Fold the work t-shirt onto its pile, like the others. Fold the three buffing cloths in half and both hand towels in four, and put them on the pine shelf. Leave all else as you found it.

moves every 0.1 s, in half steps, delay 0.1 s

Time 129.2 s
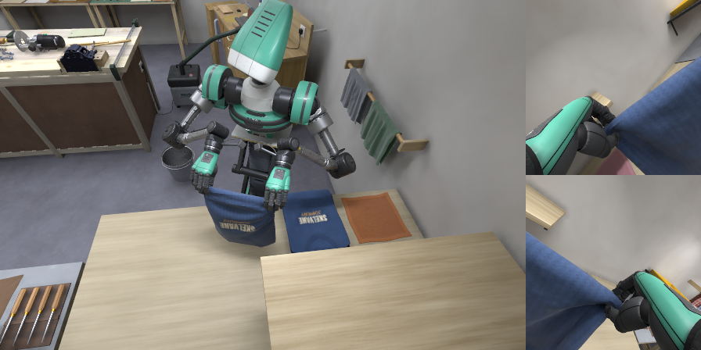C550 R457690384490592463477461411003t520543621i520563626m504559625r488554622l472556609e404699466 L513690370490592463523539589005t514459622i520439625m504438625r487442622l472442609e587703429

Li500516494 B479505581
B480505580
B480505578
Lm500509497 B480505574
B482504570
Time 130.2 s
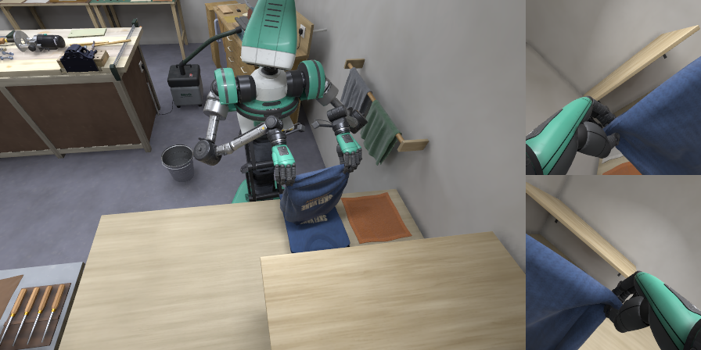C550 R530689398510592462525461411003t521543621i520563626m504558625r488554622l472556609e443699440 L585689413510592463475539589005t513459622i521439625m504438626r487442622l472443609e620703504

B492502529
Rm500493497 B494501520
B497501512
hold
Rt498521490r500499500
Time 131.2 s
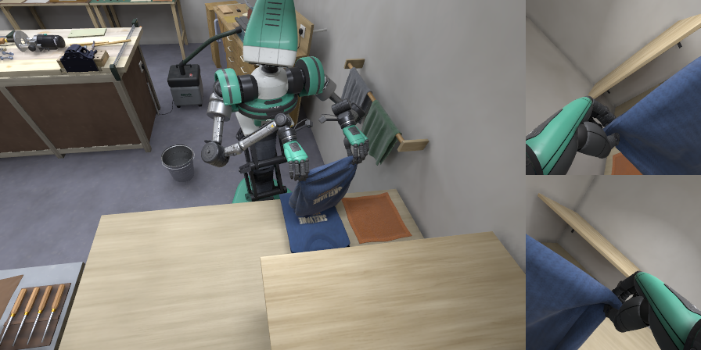C550 R540689403514592464533461414002t521543622i520563626m504558625r488553622l472556609e452699438 L594690423514592464468539586005t513459622i521440625m504438626r487442622l472443609e621703519

hold
Ri500480493
hold
Rl500499500
hold
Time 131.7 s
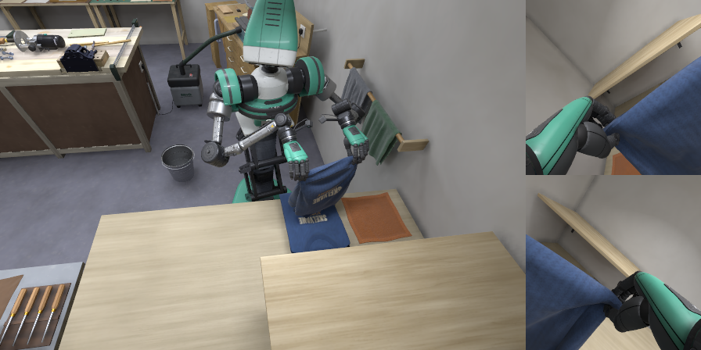C550 R540690403514592464533461414002t522543622i521563626m504558625r488553622l472556609e452699438 L594690423513592464468539586005t513459622i521440625m504438626r487442622l472443609e621703519

hold
hold
hold
hold
hold
hold
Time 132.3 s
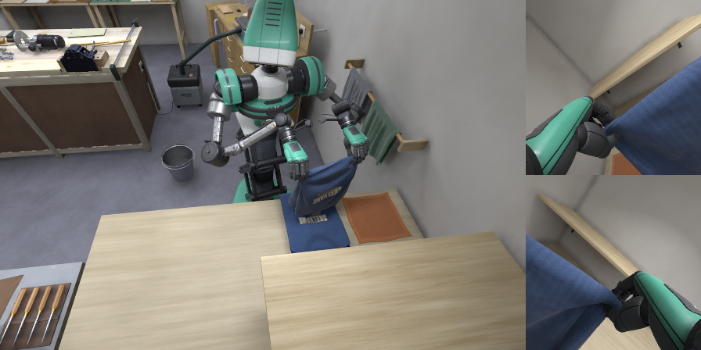C550 R540690403514592464533461414002t522543622i521563626m504558625r488553622l472555609e452699438 L594690423513592464468539586005t513459622i521440625m504438626r487442622l472443609e621703519

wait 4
R500500493 L502498489
R501500483500502500500 L504498476500502500500
R501498473500504500500 L505500461500504500500
R503498465500504500500 L508498450500504500500
R503500460500504500500 L507498445500504500500
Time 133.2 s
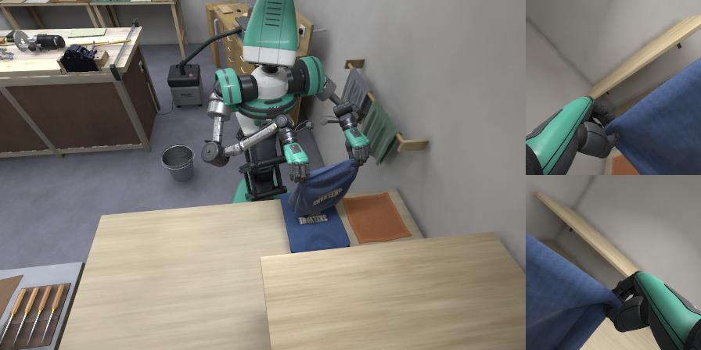C550 R541689399513592463531461413002t522543622i521563626m504558625r488553622l472555609e452698438 L595690418513592464469539587005t513459622i521440625m504438626r487442622l472443609e620703516

R503498460499506498500 L507498448497504499500
R503498460499506498500 L507498448497506499500
R503498460500504500500 L508496447
R504498459500504500500 L508498447498504501500
R504498459499506498500 L507498445498506501500
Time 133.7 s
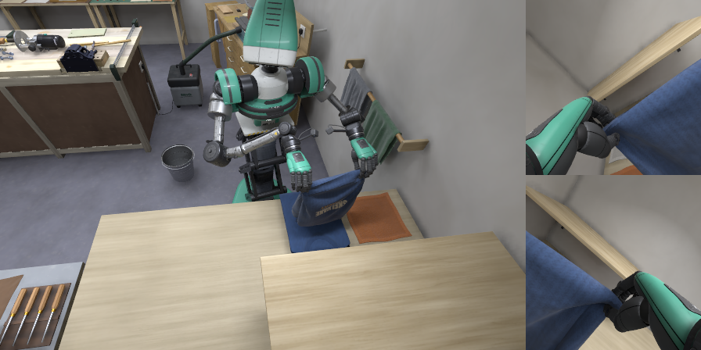C550 R542690388511592463527461412002t522543622i521563626m504558625r488553622l472555609e455697437 L597689403511592463473539588005t513459622i521440625m504438626r487442622l472443609e617701507

R503498457499506498500 L507498445
R503498457500506500500 L508498447499504498500
R505498456500504500500 L508498447499506498500
R505498456499504498500e510484493 L508496447497506499500
R504498455497506499500 L508496447498504501500
